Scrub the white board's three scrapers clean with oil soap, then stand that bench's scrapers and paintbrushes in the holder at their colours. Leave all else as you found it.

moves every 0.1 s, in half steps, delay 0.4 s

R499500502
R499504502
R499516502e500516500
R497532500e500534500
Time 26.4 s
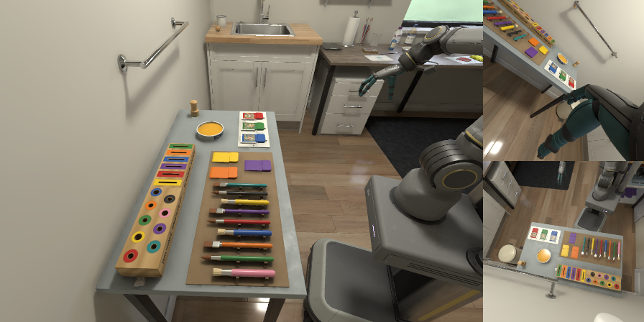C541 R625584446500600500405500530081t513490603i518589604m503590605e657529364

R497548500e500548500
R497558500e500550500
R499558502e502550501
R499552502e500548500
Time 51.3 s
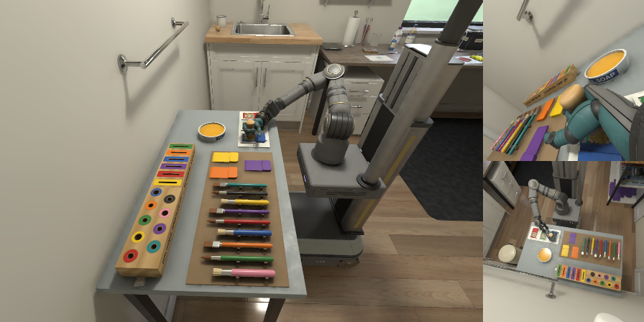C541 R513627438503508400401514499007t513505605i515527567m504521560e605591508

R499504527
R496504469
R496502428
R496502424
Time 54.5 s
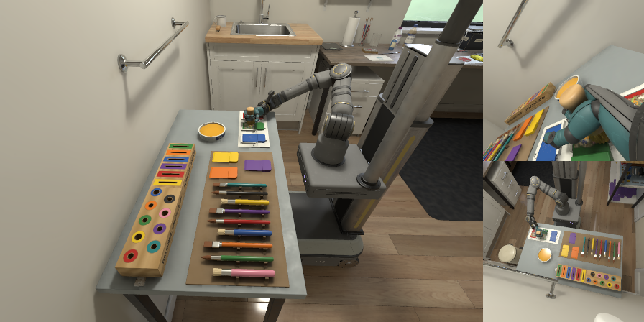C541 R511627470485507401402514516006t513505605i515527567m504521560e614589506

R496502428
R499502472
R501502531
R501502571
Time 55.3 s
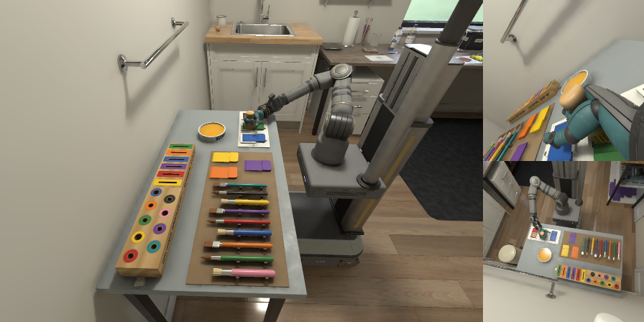C541 R511627463485507401402514516007t513505605i515527567m504521560e615589506

R496502424
R499502472
R500502529
R501502564
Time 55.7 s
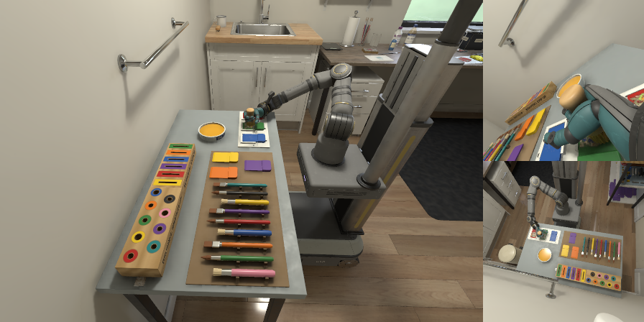C541 R511627466485507401402514516007t513505605i515527567m504521560e614589506

R500502567
R499502543
R499502520
hold
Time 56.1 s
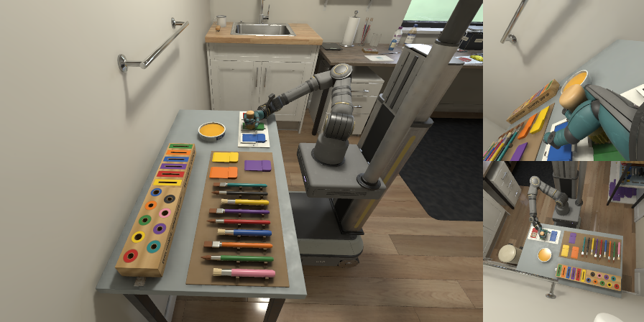C541 R511627463485507401402514516006t513505605i515527567m504521560e614589506

hold
hold
R499502477
R497502452
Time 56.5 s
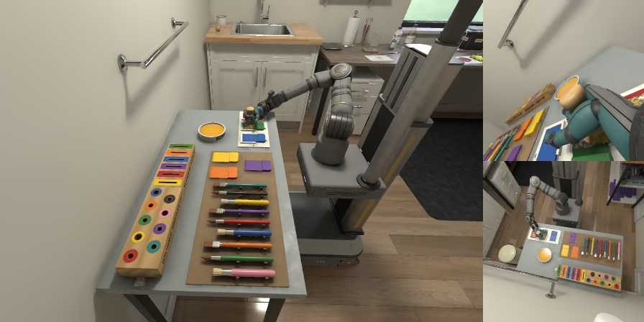C541 R511627470485507401402514516006t513505605i515527567m504521560e614589506

R496502428
R496502428
R500502474
R501502531
R501502571
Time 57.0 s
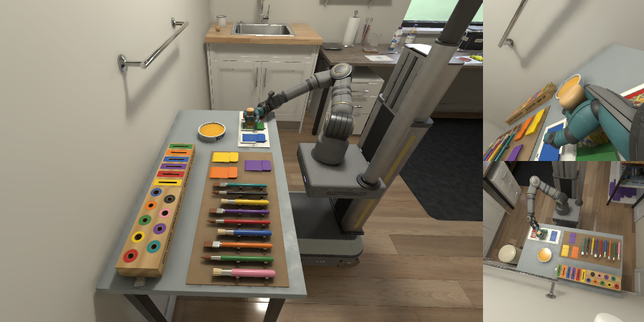C541 R511627465485507401402514516007t513505605i515527567m504521560e614589506

R500502577
R499502524
R497502466
R497502426
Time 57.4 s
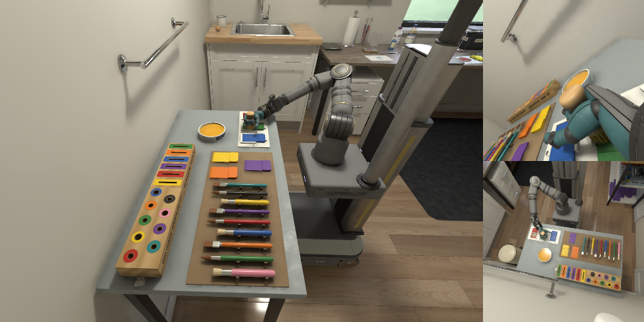C541 R511627463485507401402514516007t513505605i515527567m504521560e614589506

R496502424
R499502472
R501502531
R501502571
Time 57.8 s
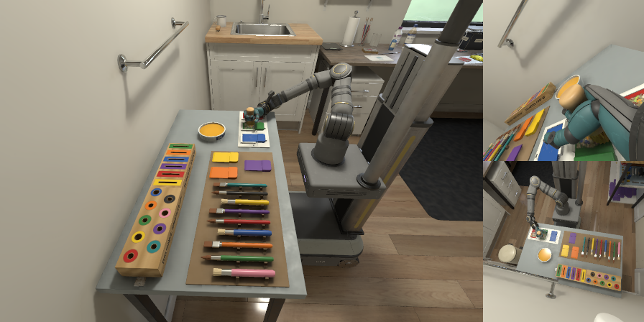C541 R511627466485507401402514516007t513505605i515527567m504521560e614589506

R501502575
R499502524
R497502466
R497502426
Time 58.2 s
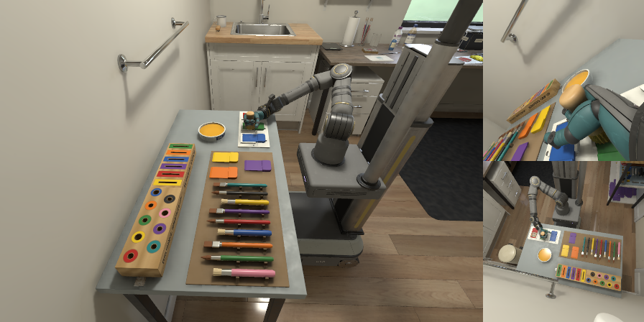C541 R511627463485507401402514516007t513505605i515527567m504521560e614589506

R496502424
R499502472
R499502532
R501502571
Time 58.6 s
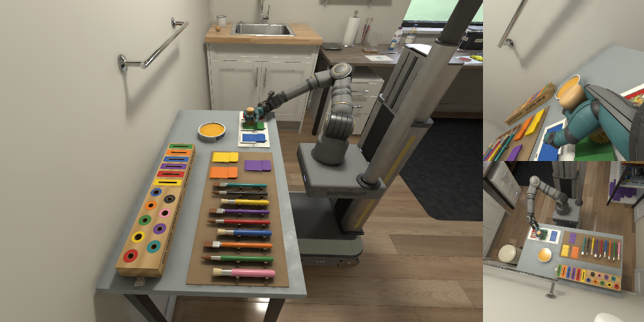C541 R511627466485507401402514516007t513505605i515527567m504521560e614589506

R501502575
R499502524
R497502466
R497502426
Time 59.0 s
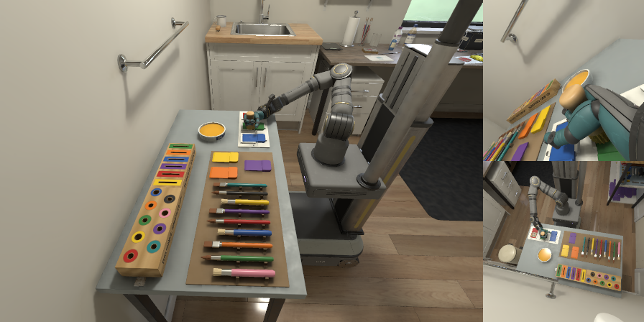C541 R511627463485507401402514516007t513505605i515527567m504521560e614589506

R498502423
R499502472
R500502529
R501502564
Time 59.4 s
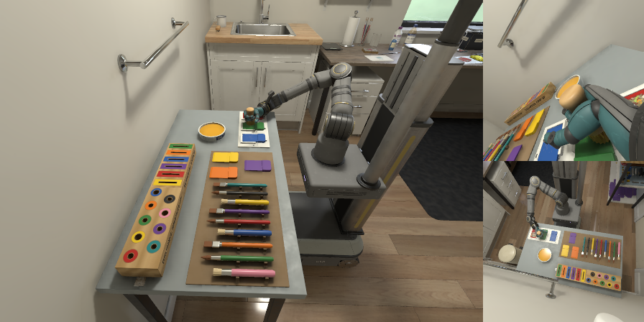C541 R511627466485507401402514516007t513505605i515527567m504521560e614589506

R501500571
R500492567
R499484565
R498494563
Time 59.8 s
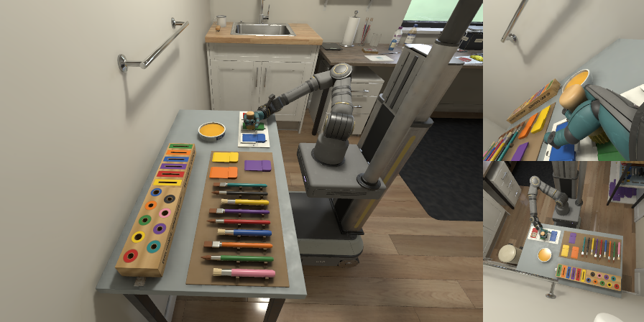C541 R511627461485507401402514516007t513505605i515527567m504521560e614589506

R498510563
R500514562
R501508564
R501504564
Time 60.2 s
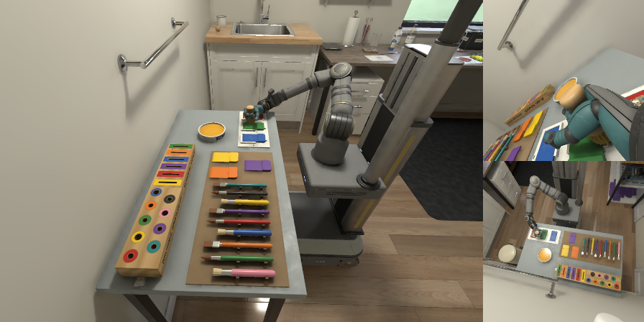C541 R511625476485507401402514516006t513505605i515527567m504521560e613588505

R501504561
R501502542
hold
hold
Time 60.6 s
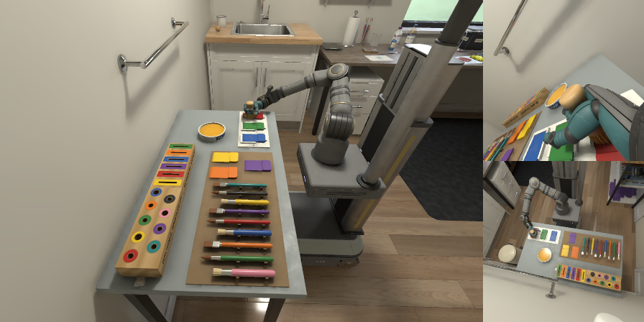C541 R511627488485507401402514516006t513505605i515527567m504521560e611590507

hold
hold
R496502476e510504501
R497502452
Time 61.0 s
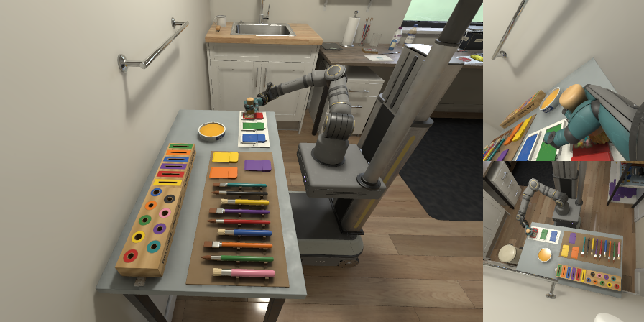C541 R512627494485507401402514516006t513505605i515527567m504521560e610591508

R496502428
R498502427
R497502473
R501502531
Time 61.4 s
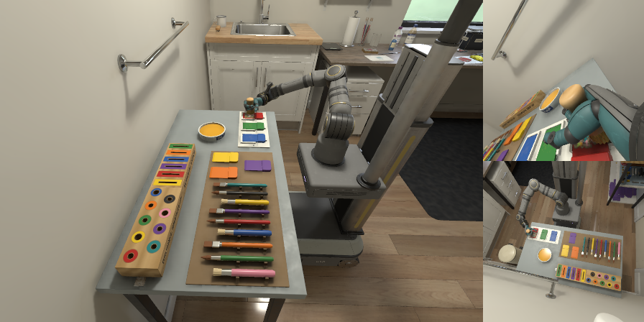C541 R511627492485507401402514516006t513505605i515527567m504521560e611591507

R501502571
R500502574
R499502524
R497502466
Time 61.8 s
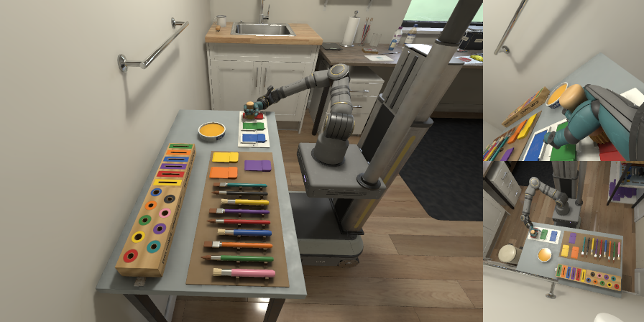C541 R511627484485507401402514516006t513505605i515527567m504521560e612590507

R497502426
R496502421
R499502472
R501502531
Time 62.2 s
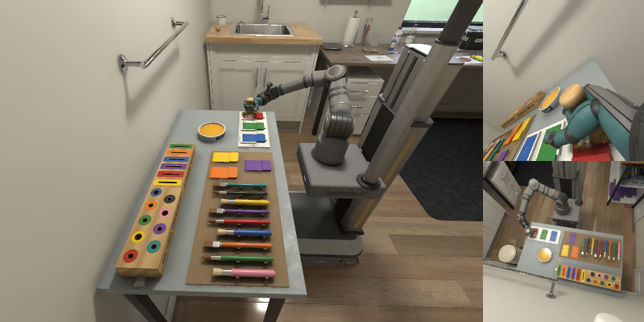C541 R511627494485507401402514516006t513505605i515527567m504521560e610592508

R501502571
R502502573
R499502524
R497502466
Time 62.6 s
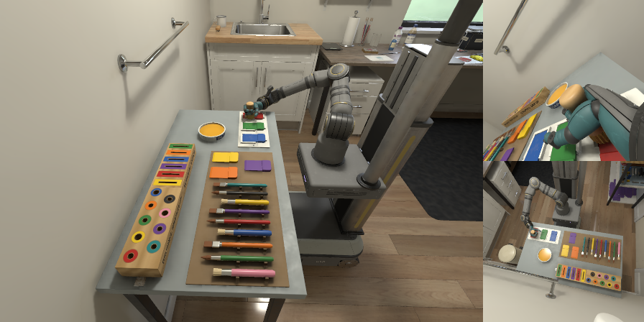C541 R511627484485507401402514516006t513505605i515527567m504521560e612590507

R497502426
R498502423
R499502472
R499502532
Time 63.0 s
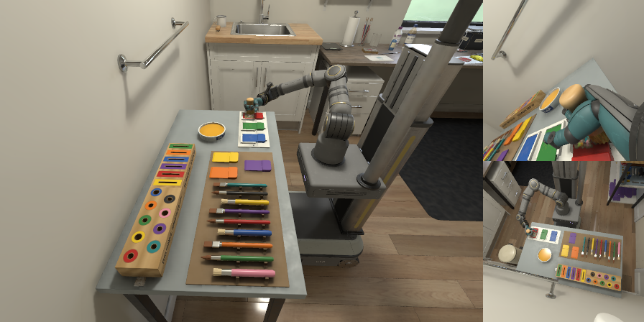C541 R511627493485507401402514516006t513505605i515527567m504521560e610591507

R501502571
R500502574
R499502524e499512506
R497502466
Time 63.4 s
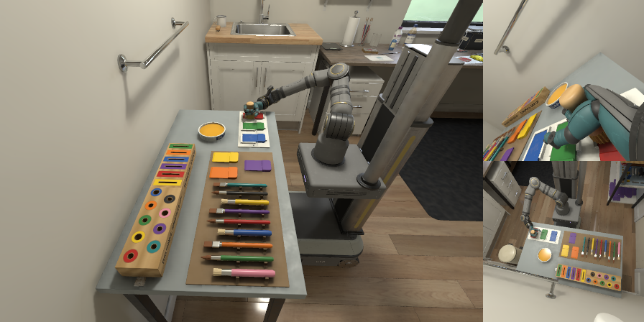C541 R511627483485507401402514516006t513505605i515527567m504521560e612589506

R497502426
R496502421
R499502472
R501502531
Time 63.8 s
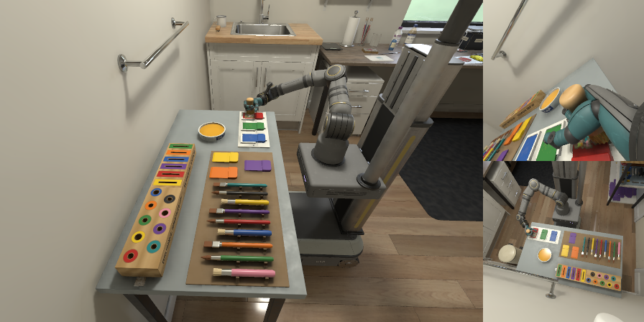C541 R511627493485507401402514516006t513505605i515527567m504521560e611591507

R501502571
R502502573
R499502524
R497502466
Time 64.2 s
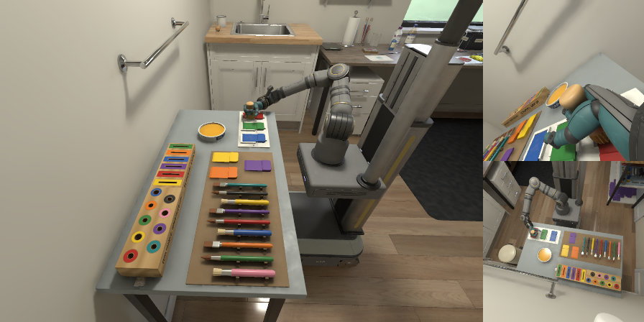C541 R511627483485507401402514516006t513505605i515527567m504521560e612590506

R497502426
R496502421
R499502472
R501502531
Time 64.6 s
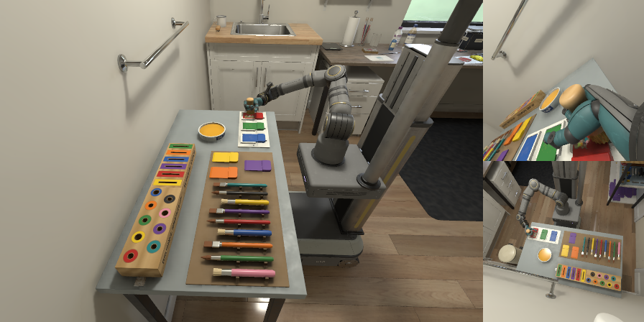C541 R511627493485507401402514516006t513505605i515527567m504521560e610591507

R501502571
R500502574
R499502524
R497502466
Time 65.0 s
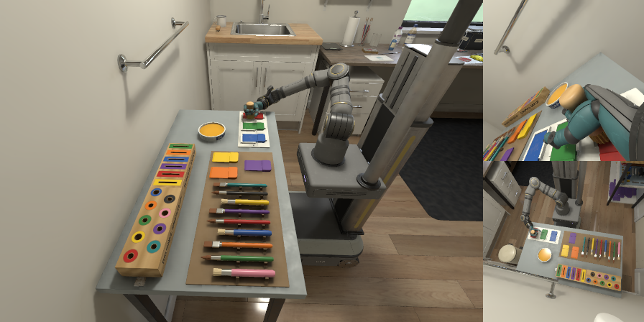C541 R511627484485507401402514516006t513505605i515527567m504521560e612589506

R497502426e519492492
R496502421
R499502472
R500502529
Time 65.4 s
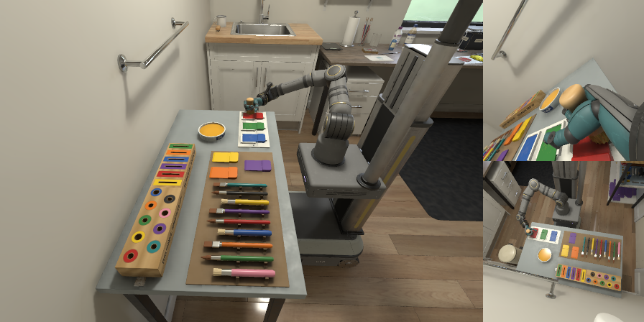C541 R511627493485507401402514516006t513505605i515527567m504521560e610590507

R501502564
R501502564
R501502542
R499502520
